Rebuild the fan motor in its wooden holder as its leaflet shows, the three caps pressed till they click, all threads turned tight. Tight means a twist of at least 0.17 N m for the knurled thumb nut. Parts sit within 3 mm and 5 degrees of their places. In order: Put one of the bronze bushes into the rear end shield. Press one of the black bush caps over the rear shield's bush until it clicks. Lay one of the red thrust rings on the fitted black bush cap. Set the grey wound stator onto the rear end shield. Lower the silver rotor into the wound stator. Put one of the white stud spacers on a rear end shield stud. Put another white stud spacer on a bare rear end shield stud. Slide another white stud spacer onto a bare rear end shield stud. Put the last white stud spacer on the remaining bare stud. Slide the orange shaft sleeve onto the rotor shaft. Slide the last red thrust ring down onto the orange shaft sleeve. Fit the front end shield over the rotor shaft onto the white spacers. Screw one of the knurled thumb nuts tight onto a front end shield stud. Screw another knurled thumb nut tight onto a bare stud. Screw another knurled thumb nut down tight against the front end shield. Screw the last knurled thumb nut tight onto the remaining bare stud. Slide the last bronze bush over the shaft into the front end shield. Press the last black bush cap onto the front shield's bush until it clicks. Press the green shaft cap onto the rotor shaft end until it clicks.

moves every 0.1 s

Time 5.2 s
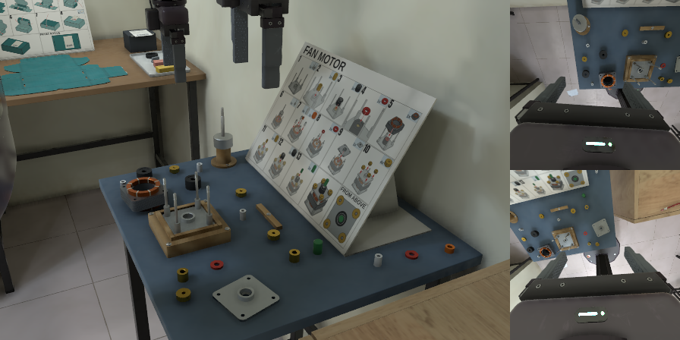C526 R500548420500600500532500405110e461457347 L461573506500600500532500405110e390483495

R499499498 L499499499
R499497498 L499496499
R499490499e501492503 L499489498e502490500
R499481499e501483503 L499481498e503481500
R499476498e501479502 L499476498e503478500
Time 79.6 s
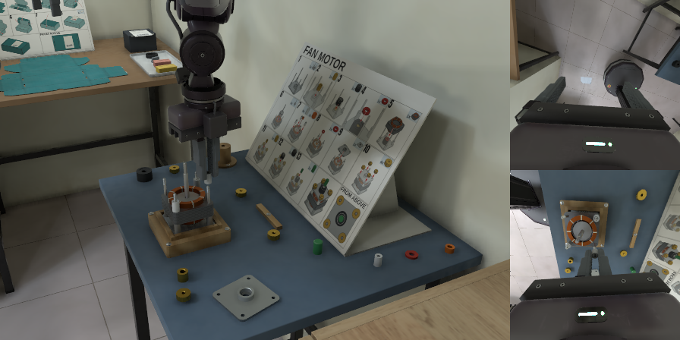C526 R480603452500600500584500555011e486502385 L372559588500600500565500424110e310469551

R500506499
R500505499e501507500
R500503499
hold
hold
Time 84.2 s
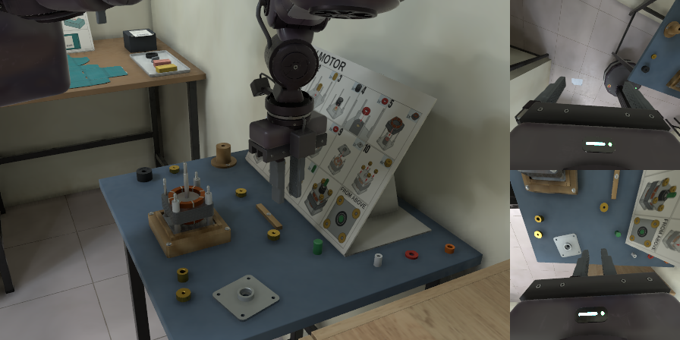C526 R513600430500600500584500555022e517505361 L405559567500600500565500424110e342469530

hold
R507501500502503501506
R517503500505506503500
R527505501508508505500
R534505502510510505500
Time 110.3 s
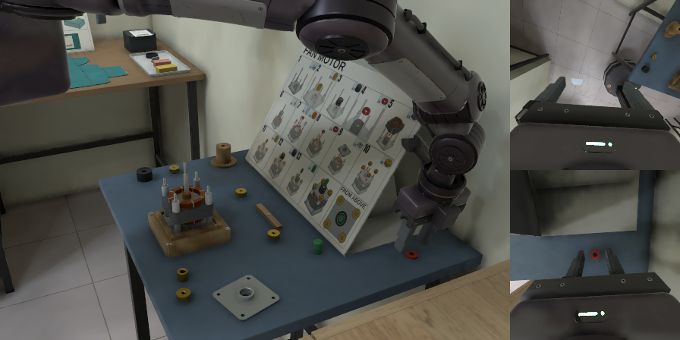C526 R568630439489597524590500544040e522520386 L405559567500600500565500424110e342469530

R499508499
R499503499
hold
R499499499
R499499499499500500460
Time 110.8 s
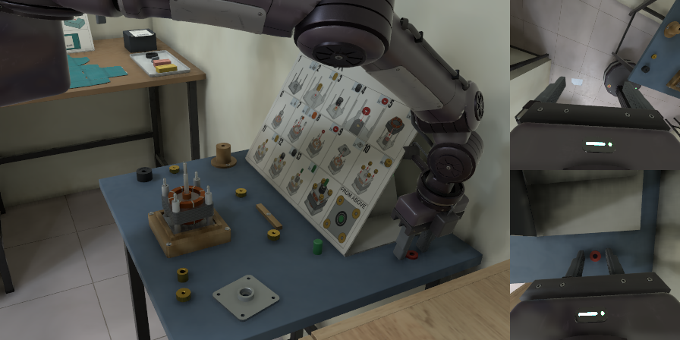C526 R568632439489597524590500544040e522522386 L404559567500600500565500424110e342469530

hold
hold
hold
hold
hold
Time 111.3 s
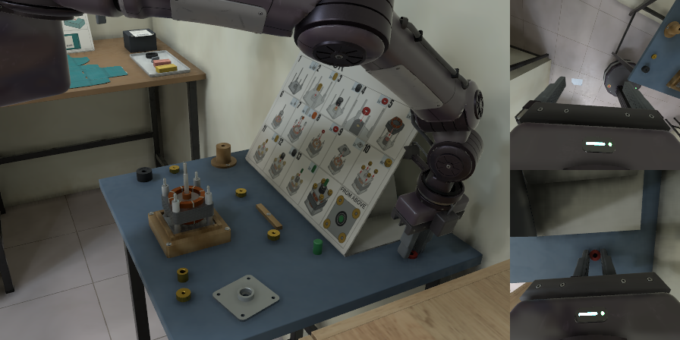C526 R568632439489597523590500544021e522522387 L404559567500600500565500424110e342469530

hold
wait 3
R499489499
R499477499e501485495
R498464499e502477491
R497454499
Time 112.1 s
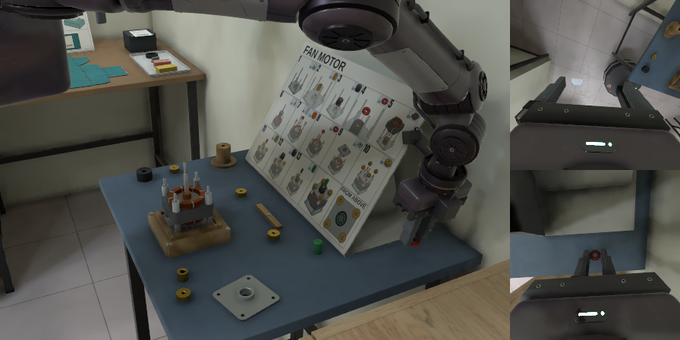C526 R568626439489597523590500544020e522515383 L405559567500600500565500424110e342469530

R496448498
R495447498
R494447497
R491447496
R488452495e495481487
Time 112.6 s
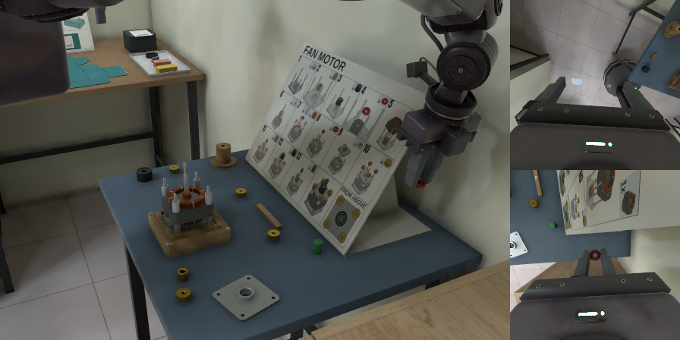C526 R565594438489597523590499544020e520502372 L404559567500600500565500424110e342469530

R486458494e494483486
R483467492
R480475491
R477486490
R472495489
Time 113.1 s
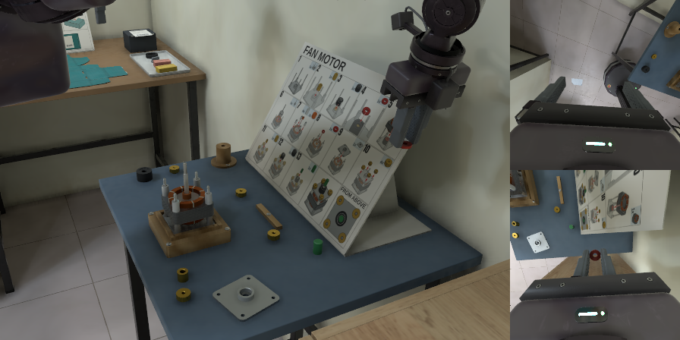C526 R555578434489597523590500544020e516498361 L404559567500600500565500424110e342469530

R464502486
R455505485
R450506487
R448506490
R446507496
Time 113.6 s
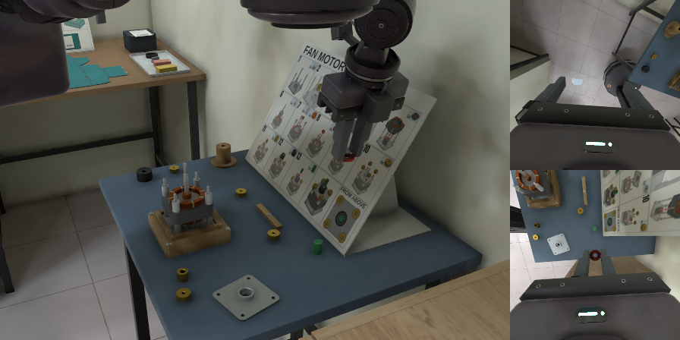C526 R531581427490597523590499543020e507505345 L404559567500600500565500424110e342469530

R446508501
R447508506
R448507510
R449507516e510493512
R451507520e517487522
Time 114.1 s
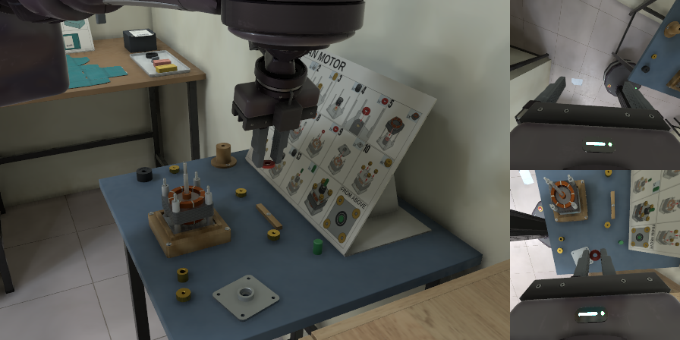C526 R505585431489597523590500543020e507506343 L404559567500600500565500424110e342469530

R454507525e523484535
R456507529e526484548
R458506532e525484559
R460506533e521488565
R465508530e515494561
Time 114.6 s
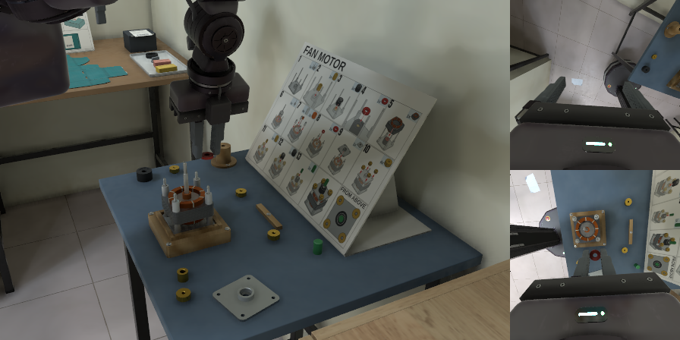C526 R479589448489597522590500544020e520498372 L404559567500600500565500424110e342469530

R471509526e509499554
R481510516e504503537
R491511506e502506517
R498507500e501505505
R500501498501500500500e500501500
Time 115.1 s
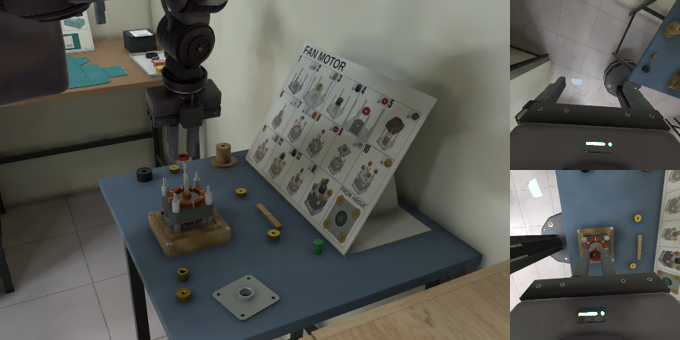C526 R469595457489597523590500544020e522499389 L404559567500600500565500424110e342469530

hold
R500500499
hold
R500502498
R501504496
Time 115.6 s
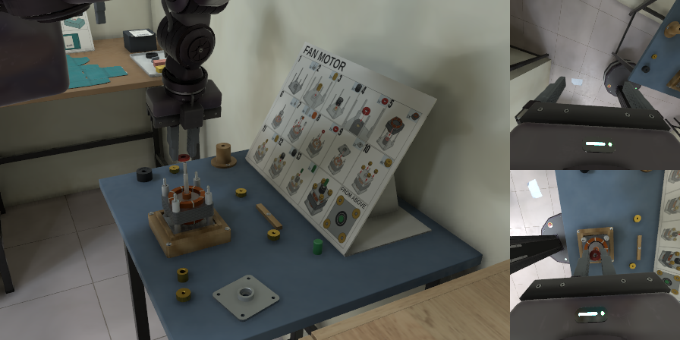C526 R470595457489597523590500544020e522499389 L404559567500600500565500424110e342469530

R501505496
R500505497
R500503498
R500501499
hold
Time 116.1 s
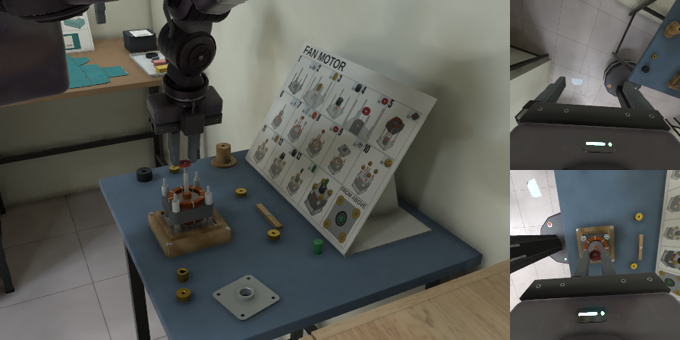C526 R470597456489597523590500544020e522501388 L404559567500600500565500424110e342469530

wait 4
R500500498
hold
hold
hold
R500506498
R500513499
R500518499
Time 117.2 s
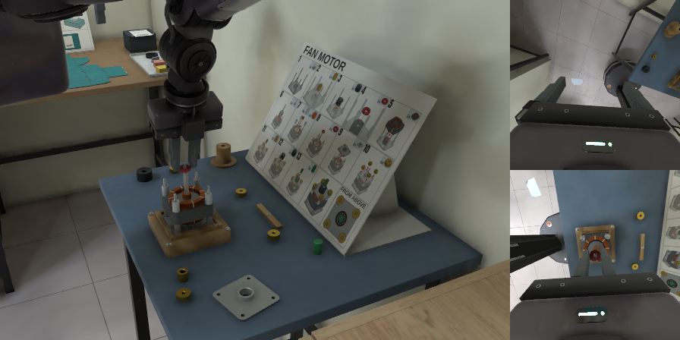C526 R470600456489597523590500544020e523503389 L404559567500600500565500424110e342469530

R500521499
R500520498
R500517498
R500513498e501506504
R500508498500500500513e501502504
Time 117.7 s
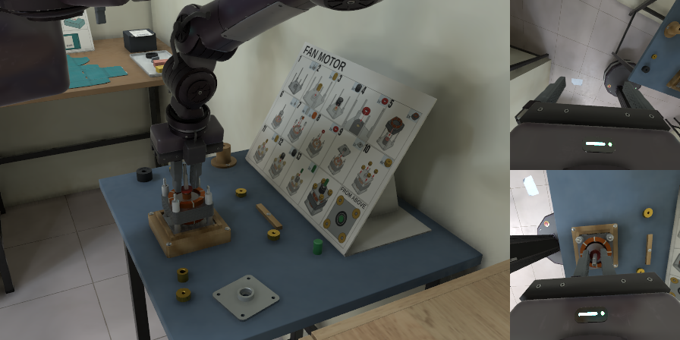C526 R470610456489597523590500544020e523508391 L404559567500600500565500424110e342469530

R500503498
R500501498
hold
hold
hold
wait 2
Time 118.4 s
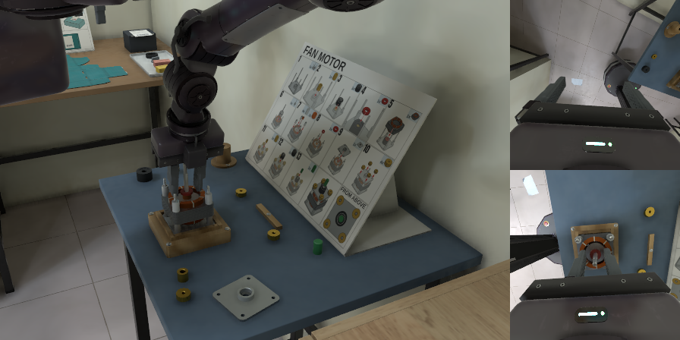C526 R470611456489597523590500544033e523509391 L404559567500600500565500424110e342469530

R500489499
R500477499
R499466499
R499460498e498476492
R500465498e497478494
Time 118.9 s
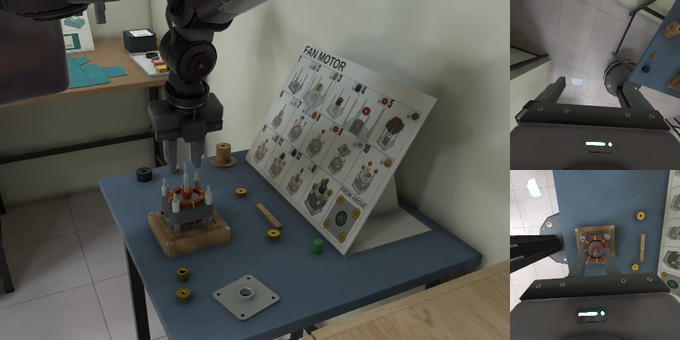C526 R470598456489597523590500544033e522501388 L404559567500600500565500424110e342469530

R500476499
R500489499
R500497499
hold
hold
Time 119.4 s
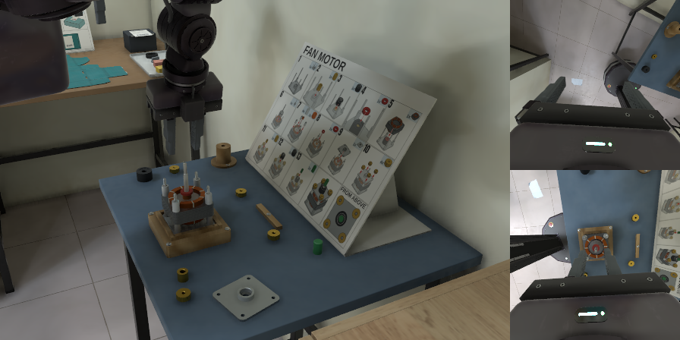C526 R470591456489597523590500544033e522497386 L404559567500600500565500424110e342469530

B499501500
B493505500
B481513499
B468522499
B459529500
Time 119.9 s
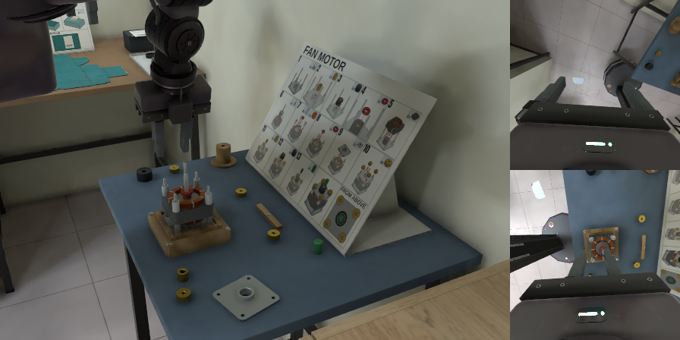C526 R463592455488597523590501543033e513497385 L398559566499600500565500424110e333469529

B457531500
B460529499
B469522499
B481513500
hold
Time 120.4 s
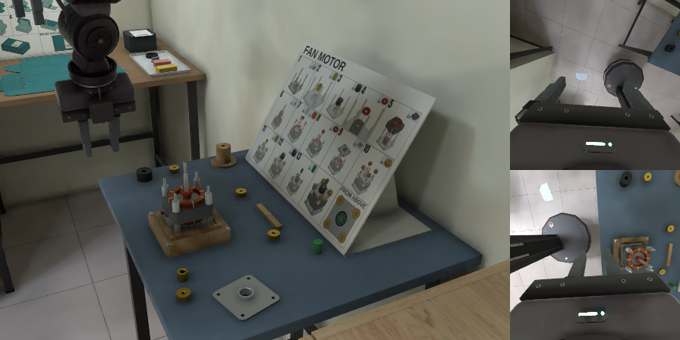C526 R436591453490597523590499543033e489497383 L370559564501600500565499424110e311469527

hold
hold
hold
hold
hold
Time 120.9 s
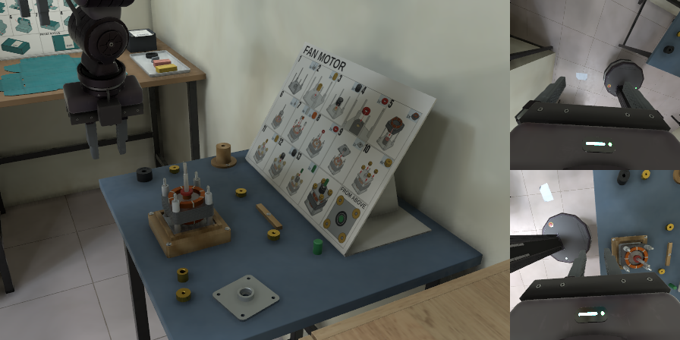C526 R439592452489597523590500543033e490497383 L373559564500600500565500424110e310469527

hold
hold
hold
hold
R507504493499499500500
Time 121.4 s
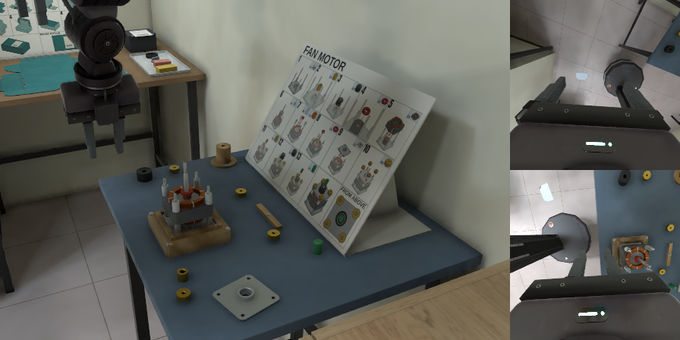C526 R438591453489597523590500543033e489497383 L373559564500600500565500424110e310469527

R515508487499498499500
R525514480498497498500
R534518475496496498500
R540521472496495498500
R541522471496495497500e493515469
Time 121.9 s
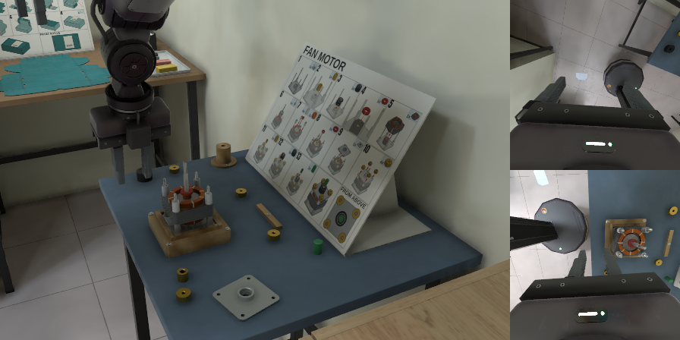C526 R453600442490598517587500549033e488502368 L372559564500600500565500424110e310469527

R540522471495495497500
R541522471495495497540e493514476
R541521471496495496540
R540522470496495496540
R541522471496495496540
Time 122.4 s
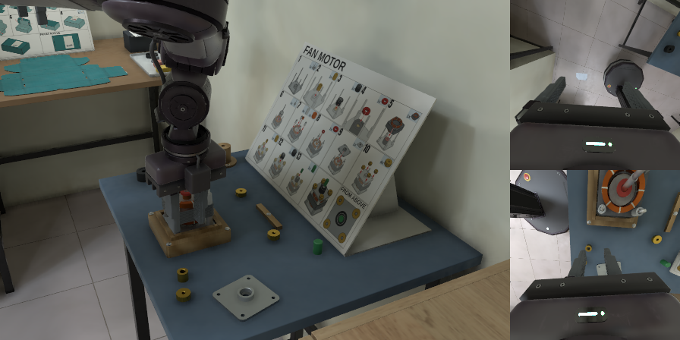C526 R476612426494600508582500557037e483509355 L372559564500600500565500424110e310469527

R540521472496495497540
R538520473496496497540
R535518475496496497534
R526513482497497497500
R517508488499498498500
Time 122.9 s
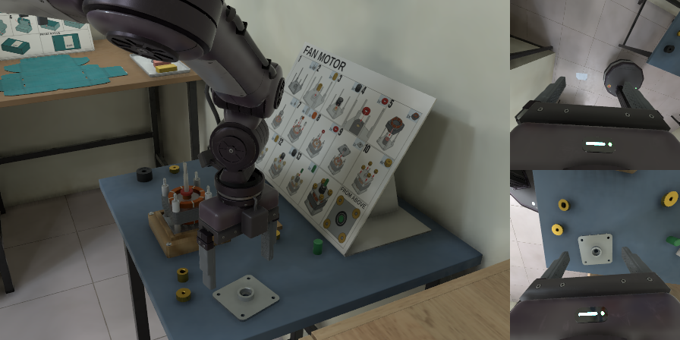C526 R496623412499600501577501564100e482511352 L373559564500600500565500424110e310469527

R508504494
R501501498500500499500
hold
hold
hold
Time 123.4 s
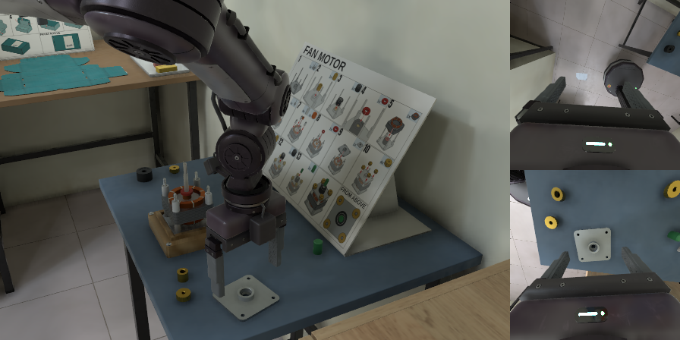C526 R498624411500600500577500564100e482511352 L373559564500600500565500424110e310469527

hold
R499499500
R499499501
hold
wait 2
R498506498
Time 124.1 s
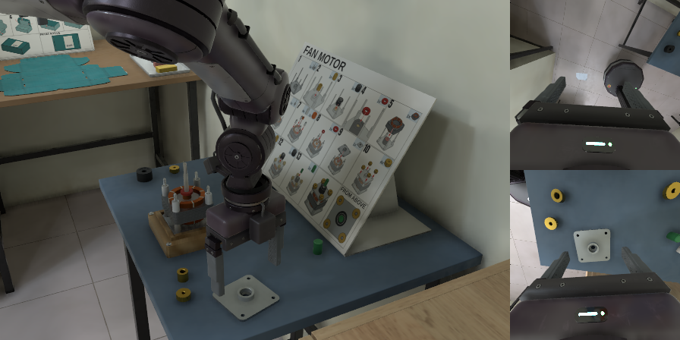C526 R498624411500600500577500564100e482511352 L373559564500600500565500424110e310469527

R497513497e501510505
R498517498e502511506
R499516499500501500500e503509508
R499512499
R499508499
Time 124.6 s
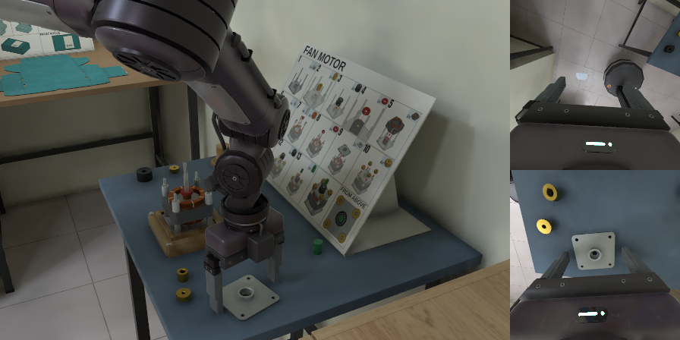C526 R497632411500600500577500564100e483515354 L373559564500600500565500424110e310469527

R499504499
hold
hold
R500499500500500500460
R500499500500500500460
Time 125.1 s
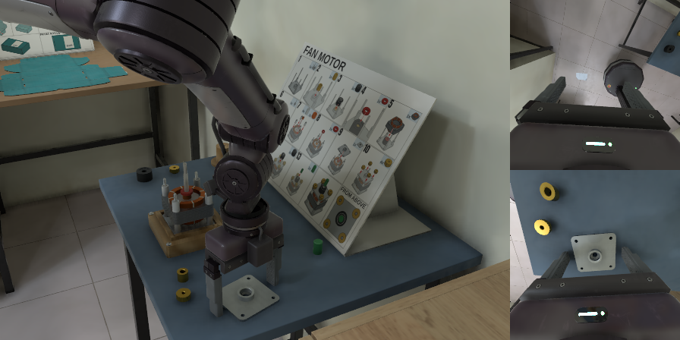C526 R497633411500600500577500564100e483516355 L373559564500600500565500424110e310469527

R499499500500500500460
R499500499500500500460
R499500499500500500460
R500500499500500500490
R500500499500500500490
R499500499500500500490
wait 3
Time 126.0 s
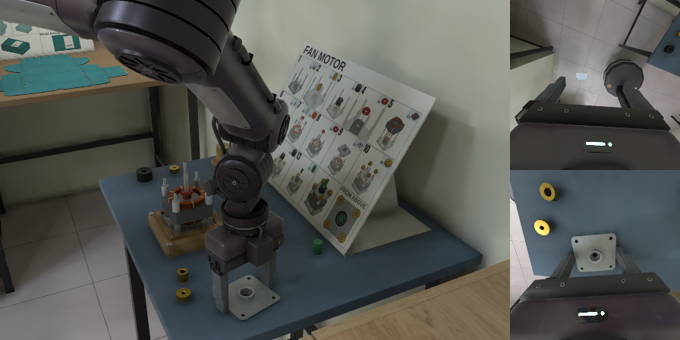C526 R497633411500600500577500564077e483516355 L373559564500600500565500424110e310469527

hold
hold
R499490500
R499480501500501500500
R497471505500502500500
R493466510500503500500
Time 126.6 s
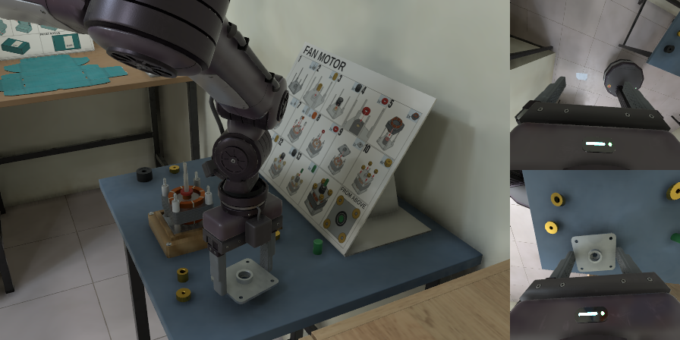C526 R496624413500600500578500562077e482514352 L373559564500600500565500424110e310469527

R489463517500504500500
R485463523500505500500
R482465529500505500500
R480467532500505500500
R478470534500505500500e512489531 Le502499501
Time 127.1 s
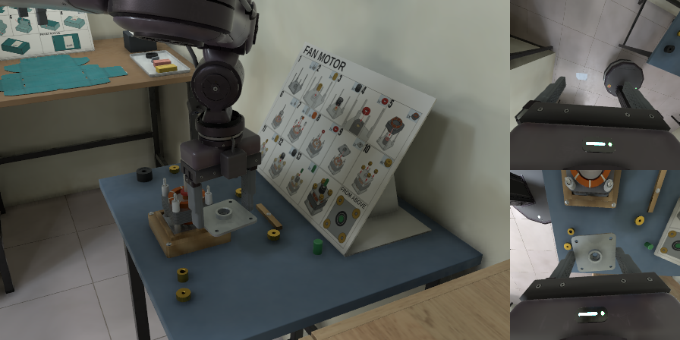C526 R487605428500600500584499554077e484510357 L373559564500600500565500424110e310469527

R477472535500504500500e512486535
R477474536500504500500e510483541
R476476537500505501500e508478543
R477479536500505501500e504473545
R479484534500504500500e501475544
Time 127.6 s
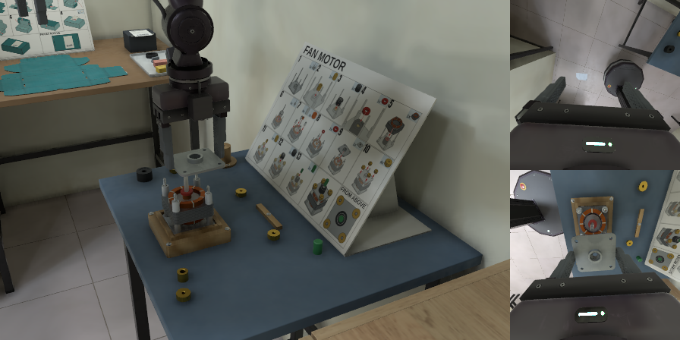C526 R475592448500600500588500547077e489498378 L373559564500600500565500424110e310469527

R483495526500503500500e500489534
R488503518501503500500e500500523
R494510509e500505515
R498512502
R499508499500501500500
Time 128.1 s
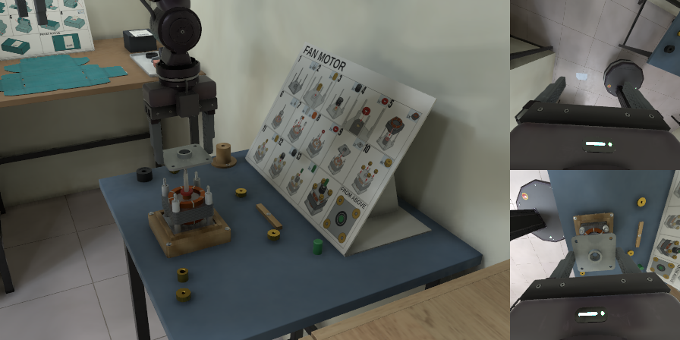C526 R470595456500600500590500544077e489497390 L373559564500600500565500424110e310469527

hold
hold
hold
hold
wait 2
R501499498
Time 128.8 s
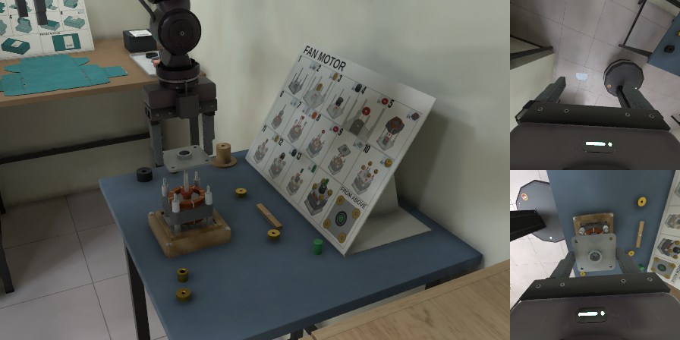C526 R470596456500600500590500543077e489497391 L372559564500600500565500424110e310469527

hold
hold
hold
R499503498
R498506499
R498507499
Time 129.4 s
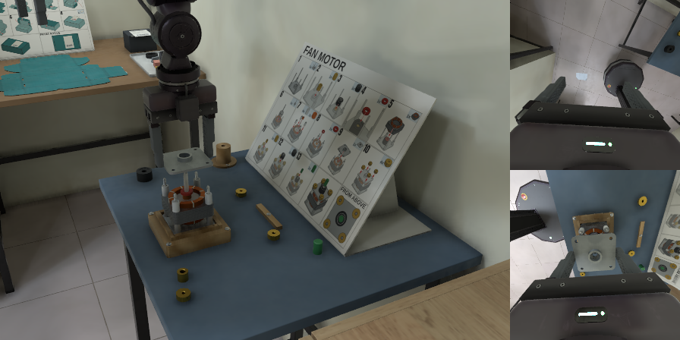C526 R470597456500600500590500543077e490498391 L372559564500600500565500424110e310469527

R499507498
R500512498
R500517498
R500517499
R500514499
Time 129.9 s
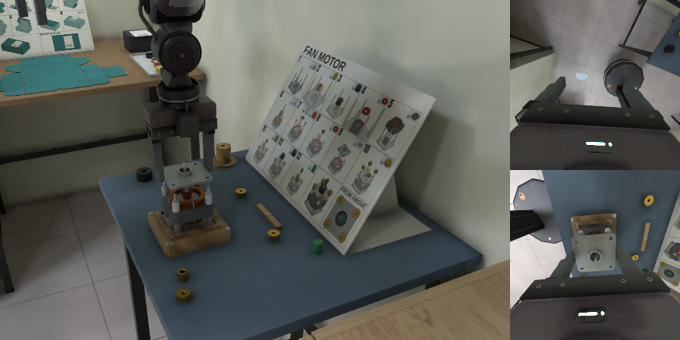C526 R470604456500600500590500543077e490502393 L372559564500600500565500424110e310469527

R499510499
R499506499
R500502498 L499499498
hold
hold
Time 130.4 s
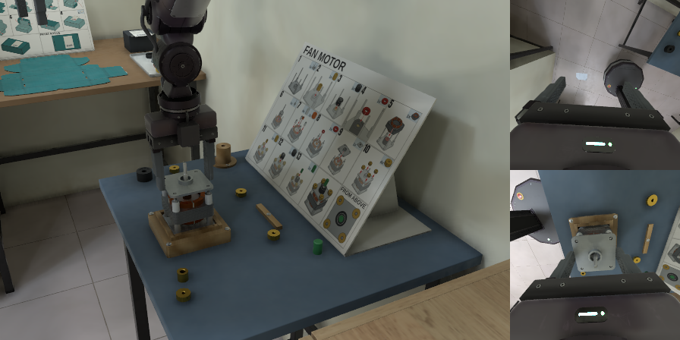C526 R470608456500600500590500543077e490504393 L372559564500600500565500424110e310469527

hold
R500503499
R500506499
R500507498
R500505498501500500513
R499503498
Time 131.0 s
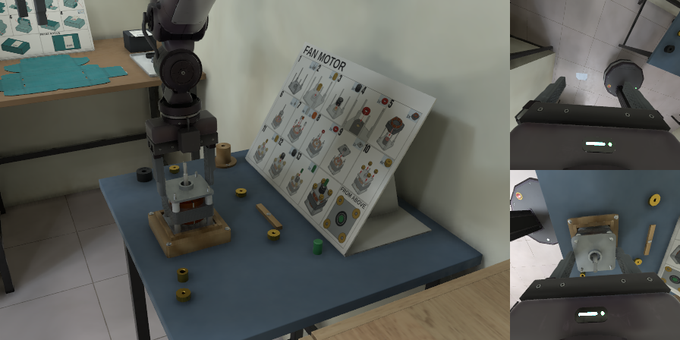C526 R470610456500600500590500543077e490505394 L372559564500600500565500424110e310469527

hold
hold
hold
R500500499500500500500
R500499499
hold
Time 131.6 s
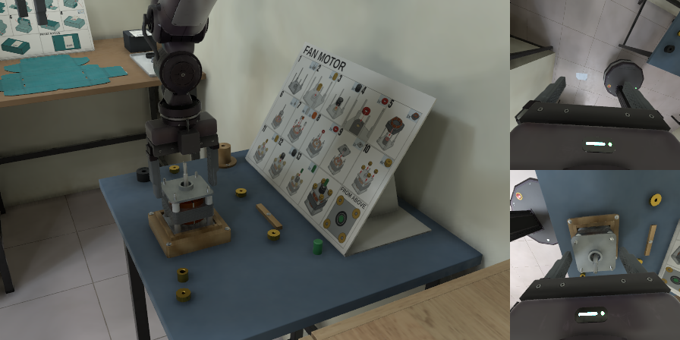C526 R470611456500600500590500543090e490506394 L372559564500600500565500424110e310469527

hold
hold
R500491499500497500500
R501482499500493500500e500487497
R506479498500482500500e499483497
R513482497500470500500e499484494
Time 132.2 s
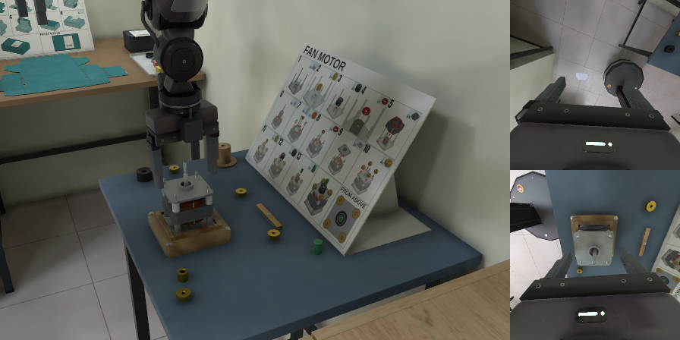C526 R471605456500600500583500555090e490501392 L372559564500600500565500424110e310469527

R522491496500460500500e499488494
R531501495500453500500e499492496
R534508495500449500500e499495500
R535512495500448500460e499496503
R533515495500447500460e499497507
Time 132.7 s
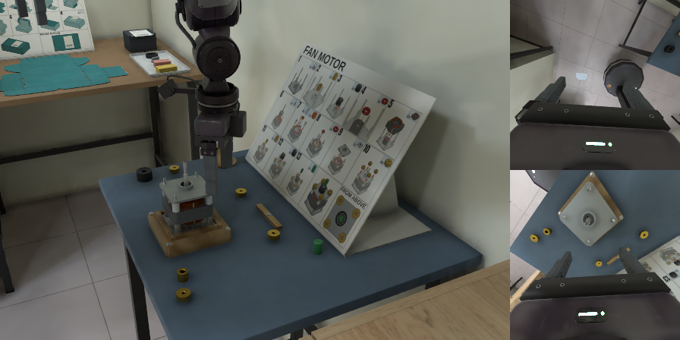C526 R487606454500600500510500599090e489496391 L373559564500600500565500424110e310469527

R532516495500447500460e499498510
R531517496501448500460e501508507
R530518496501449499471e503519502
R527521495501449499500e503525500
R524524495500450500500e502531502
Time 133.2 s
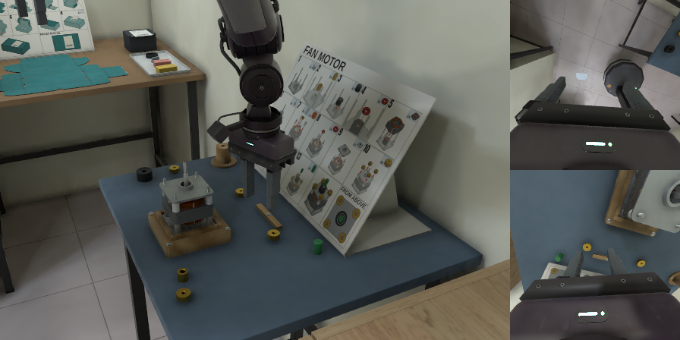C526 R504616452500600500422500563040e490502392 L372559564500600500565500424110e310469527

R517522496500458500500e502529502
R509517497500470499500e500519503 Le504499502
R503509499500483499500
R499502500
hold
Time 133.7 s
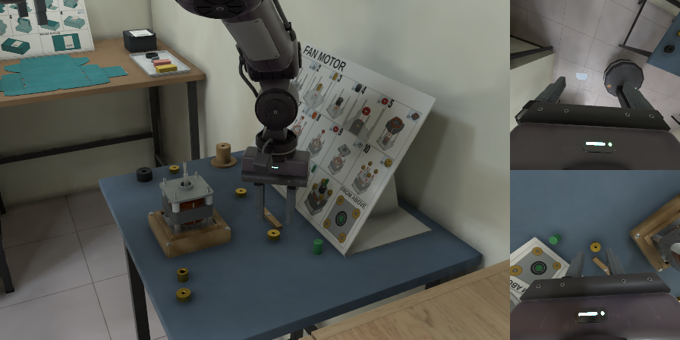C526 R510624451500600499402500520041e490511393 L373559564500600500565500424110e310469527

hold
R499506498
R499513497
R499515497
R498514497501500500500
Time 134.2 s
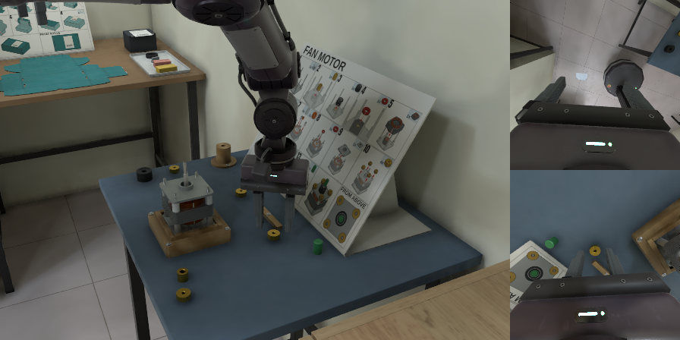C526 R509629450500600499402500520041e490513394 L373559564500600500565500424110e310469527

R499511498
R499508498
R499504499
hold
hold
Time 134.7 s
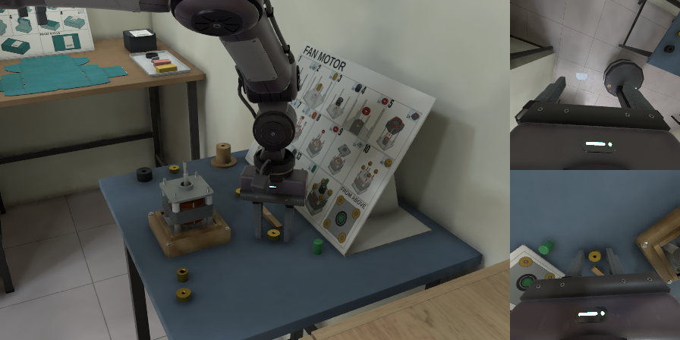C526 R509633450500600500402500520041e490515394 L372559564500600500565500424110e310469527

R500499499500500500460
hold
hold
hold
hold
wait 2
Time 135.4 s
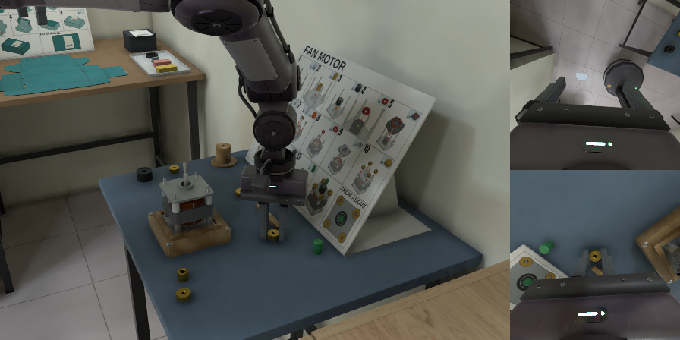C526 R509632450500600500402500520021e490515395 L372559564500600500565500424110e310469527

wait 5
R499499500
hold
R499499499
hold
hold
R499490499500497500500
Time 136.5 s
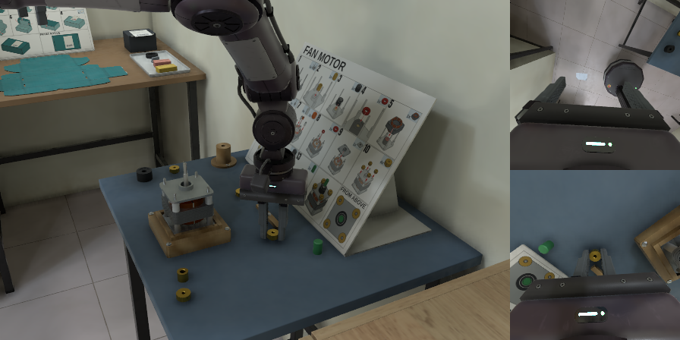C526 R509632450500600500402500520021e490515395 L372559564500600500565500424110e310469527

R498478500500494500500
R494469501500489500500
R488464503500484500500
R482464506500481500500
R477467508500481500500
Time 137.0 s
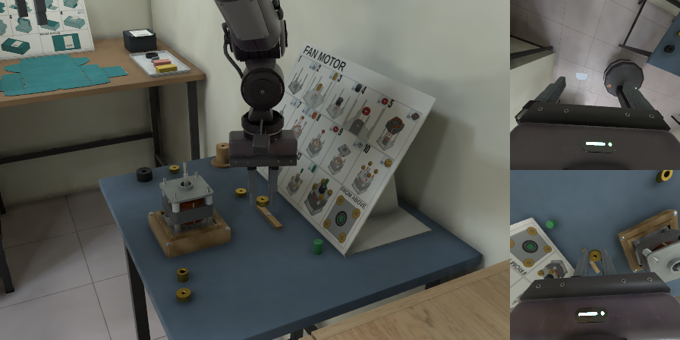C526 R503614453501600501400501492021e490505391 L372559564500600500565500424110e310469527

R473471510499481500500
R471474511499481501500e497481511
R469477513500481501500
R467479513500481500500
R465482513500482500500
